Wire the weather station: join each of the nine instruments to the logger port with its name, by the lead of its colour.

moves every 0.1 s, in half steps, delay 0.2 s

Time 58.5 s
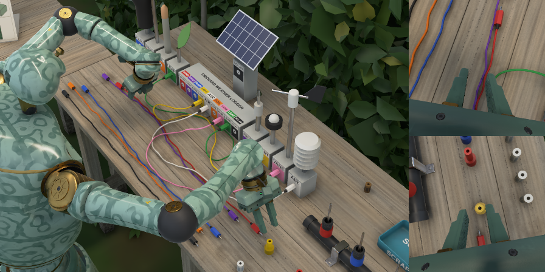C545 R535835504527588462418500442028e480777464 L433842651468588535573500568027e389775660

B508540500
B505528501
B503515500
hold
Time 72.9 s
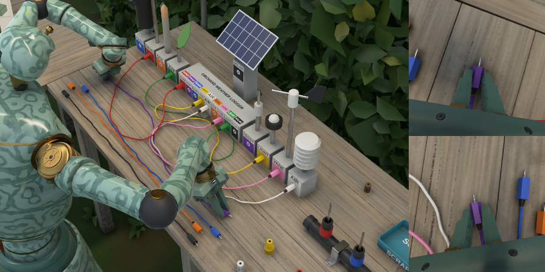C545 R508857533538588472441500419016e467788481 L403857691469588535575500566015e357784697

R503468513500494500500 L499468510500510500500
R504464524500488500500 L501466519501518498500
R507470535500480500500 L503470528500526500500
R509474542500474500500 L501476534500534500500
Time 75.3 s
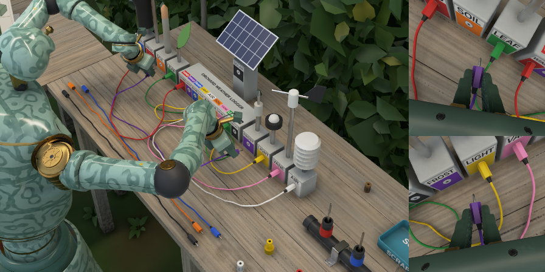C545 R516842578544588518538500408016e475781499 L449841673528588537579500439015e373774687

R508520529500480500500 L570522443498528499500
R509522527500486500500e507504521 L559524460498522499500
R509520519500490500500e505504518 L538522483501512498500
R509514511e503502511 L519516497501504498500
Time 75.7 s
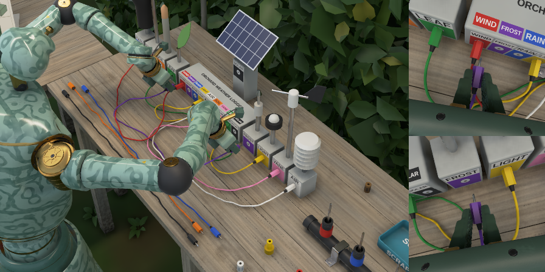C545 R517845585540588525554499416016e477783503 L466846657536588529562500422015e386778678

Re502504507 L508508502
R499502502
hold
hold
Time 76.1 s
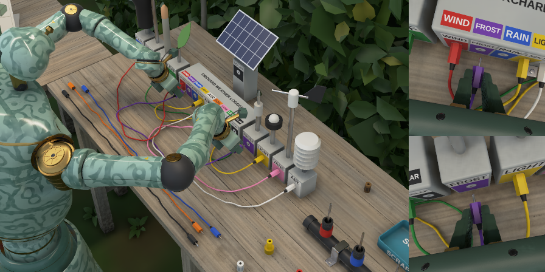C545 R519849589539588527558499418016e478783506 L472849655539588527557500418015e390782675

R499498498
hold
R504500501502498501500 L501500504
R510502507502496501500 L507506510
R512504510 L511508511499500502500
R512502510501498498500 L510504509
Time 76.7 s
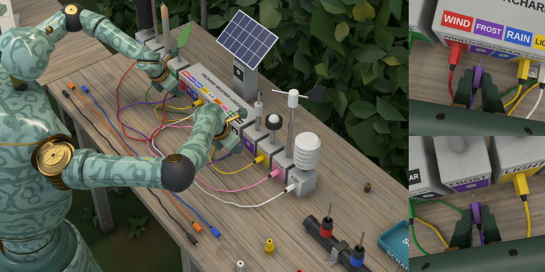C545 R520849589539588528558500419016e478784506 L472850655539588527558500418015e390782675

R510498507 L510498507
R509498507 L510498507
R509498507 L508498508
L505498505501500498500
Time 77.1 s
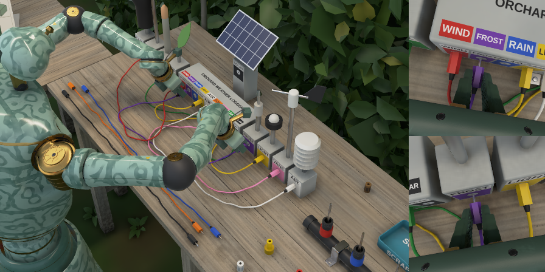C545 R522850591539588529560500420016e478785508 L475851657538589527558500418015e391784674

hold
hold
R512498508 L511500511
R521498514 L520500516
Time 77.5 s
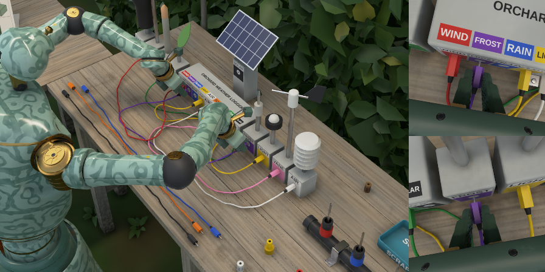C545 R523850591538588529560500420016e479785509 L475851658538589526557500418015e391784674

R522498517 L522500519
R526498518 L527500522
R524498517 L525500522
R520498512 L519500516
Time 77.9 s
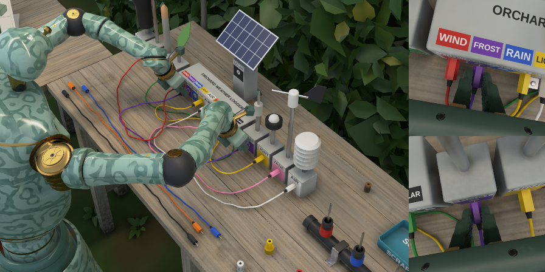C545 R524850592537589528559500420016e479785512 L476851659537589526557500418015e392785672

R507498504 L508500508
R497498497 L496500499
R495498495 L494498498
hold
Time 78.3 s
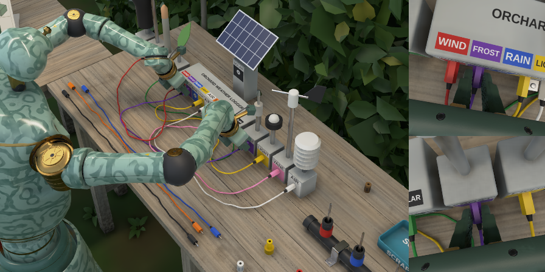C545 R525850593538588528559500420016e479785512 L477851659537589526557500418015e392785672

hold
R497498497500500500512 L496498501500500500512
hold
hold
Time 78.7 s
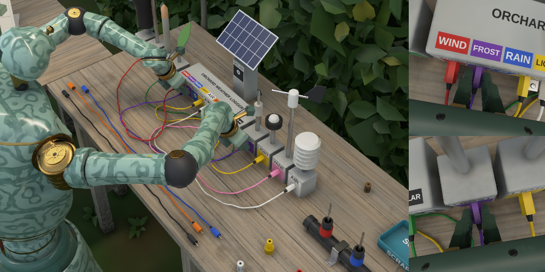C545 R525850593539588529560500420016e479785510 L477851659538589526557500418015e392784673

R498498499
R498496499 L498498499
R493486496 L495488496
R488476490500502500500 L488474492500498500500
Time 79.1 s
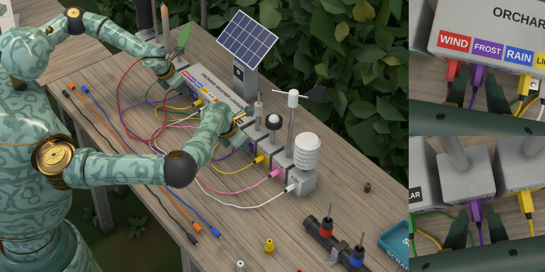C545 R524850592538588529560500420028e479785510 L477851659538589526557500418027e391784674

R487466480500506500500 L474464491500492500500
R485464471500512500500 L461462491500486500500
R489472464500520500500 L451472497500476500500
R495484459500528500500 L443484505502468501500e482480512
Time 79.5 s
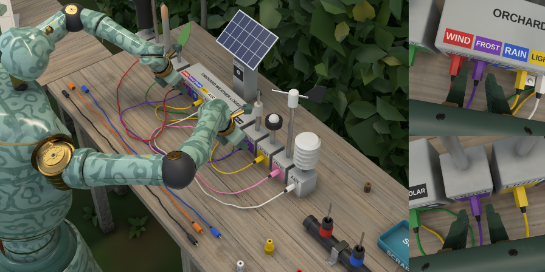C545 R523846590539588528558500419028e478783507 L474846658538589527559500419027e390780674

R497492458500532500500 L440492508499464502500
R500494456500532500500 L439496510499462502500
R500496456500532500500 L437496510500462500500
R500498454500532500500 L436498507499460502500
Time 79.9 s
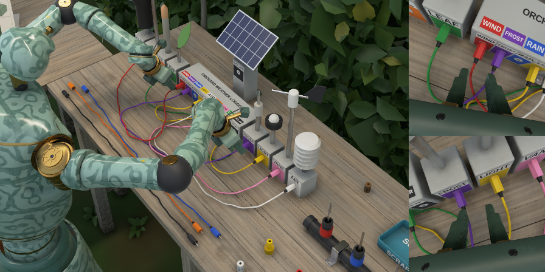C545 R521841581544588520541501409028e476781502 L462842658531588535575500434027e386775677

R498498456499532502500 L438498508499460502500
R498498456499534502500 L438498508499462502500
R498498456498532499500 L436498507499462502500
R498498456498532499500 L436498507501460502500
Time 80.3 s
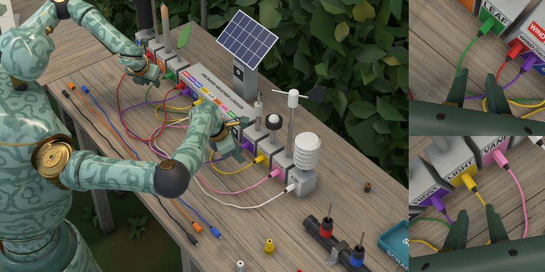C545 R521841572547588510518501402028e475780498 L449841661520589542591499459027e382772679

R498498454500534500500 L436500507502460501500
R498498456500534500500 L438500508500462500500
R498498456500532500500 L438498508499462502500
R498498456500532500500e496494491 L436498507499460502500
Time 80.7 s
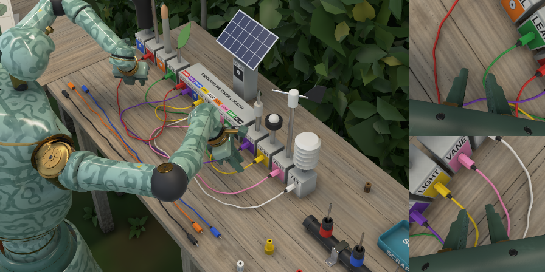C545 R521841562547588497493501400028e474780495 L435841662506588547599500487027e378770681

R496500455499532502500e496492493 L436500505499460502500e481506516
R496500455498532501500 L436500505499462502500
R498500456498532499500 L436502505500462500500
R497500458500532500500 L439500504500462500500
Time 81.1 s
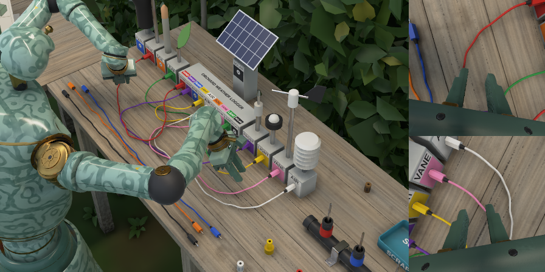C545 R520841552545588486469501405028e472779492 L421841664492588546599500516027e374770685

R496500455500534500500 L437500503499462502500
R496500455500534500500 L439500504499462502500
R495500459500530500500 L441502504502462501500
R496502462498528499500 L445502503502466501500
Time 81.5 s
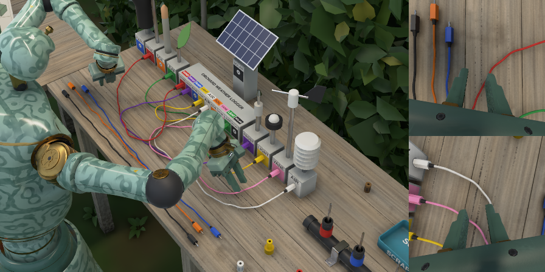C545 R520841542540588475446501416028e471780490 L407842665480589542590500544027e367771689

R498502470498522499500 L458500501499474502500
R497500482500514500500 L473500501499482502500
R498500491 L487500501
R499498496500502500500
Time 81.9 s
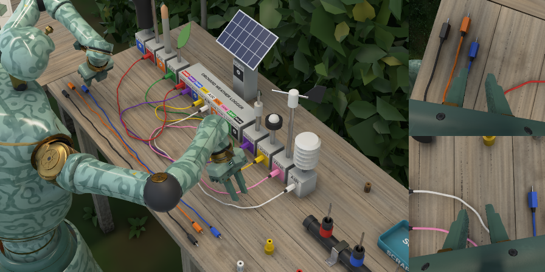C545 R519842534534588467430500429028e470780488 L396842666470588536576500565027e361773693

hold
hold
hold
hold
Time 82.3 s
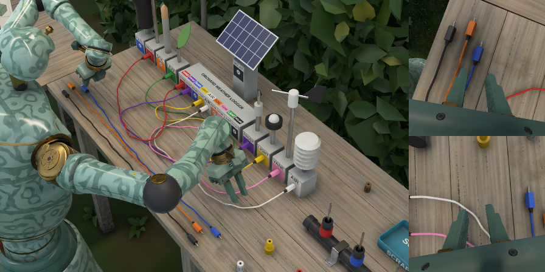C545 R519842533533588466428500431028e470781487 L395842666468588535574500567027e360774693

B498503497
B493512488
B487523477
B483532469
B482534467
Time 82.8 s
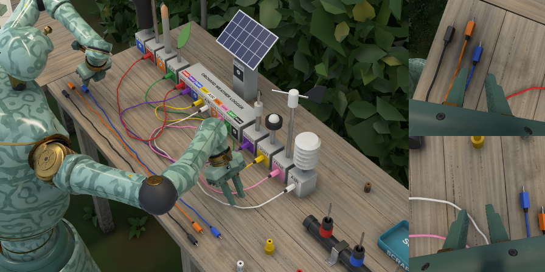C545 R515842531531589466426500433028e467781487 L394842667469588536576500565027e360774694

B484530471
B489521479
hold
hold
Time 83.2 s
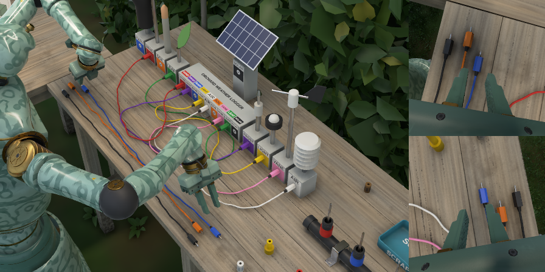C545 R497842523529588463420501440028e446781483 L389842669473588538581500558027e358774699

hold
hold
hold
hold
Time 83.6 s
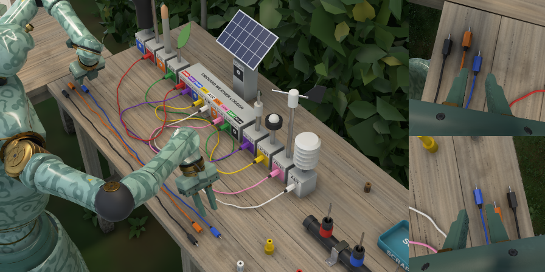C545 R497842522528588463420500440028e442781482 L390842669473588539582500558027e358774700

hold
R504514493 L499512504
R506530487500502500500 L495528509
R512544480 L494544513500498500500
